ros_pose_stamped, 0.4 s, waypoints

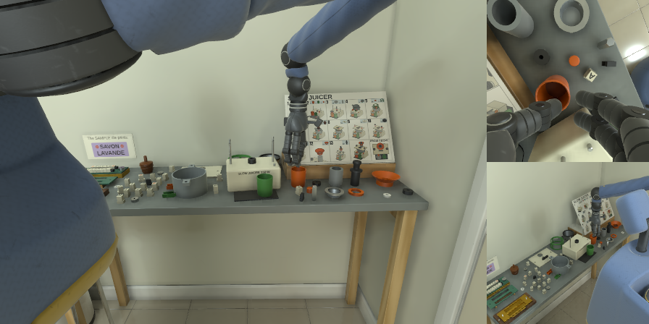R 797 -416 114, -1 0 -100, -94 34 1, 16, tips 0 -19 176, 15 19 178, -15 19 178. Base. Camera -116 -451 426, 91 24 -33, 24 -97 -4
pose: {position: {x: 0.7969, y: -0.4158, z: 0.1136}, orientation: {x: 0.575, y: -0.818, z: -0.003, w: 0.002}}
gripper: {position: 0.0156}
thumb: {thumb_x: 0.0000, thumb_y: -0.0192, thumb_z: 0.1761}
index: {index_x: 0.0152, index_y: 0.0189, index_z: 0.1775}
middle: {middle_x: -0.0152, middle_y: 0.0189, middle_z: 0.1777}
base: {forward: 0.0000, left: 0.0000, turn_left: 0.000}

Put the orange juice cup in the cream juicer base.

pose: {position: {x: 0.7966, y: -0.4155, z: 0.1137}, orientation: {x: 0.575, y: -0.818, z: 0.000, w: 0.000}}
gripper: {position: 0.0146}
thumb: {thumb_x: 0.0000, thumb_y: -0.0197, thumb_z: 0.1767}
index: {index_x: 0.0152, index_y: 0.0181, index_z: 0.1778}
middle: {middle_x: -0.0152, middle_y: 0.0182, middle_z: 0.1778}
base: {forward: -0.0002, left: 0.0005, turn_left: 0.000}
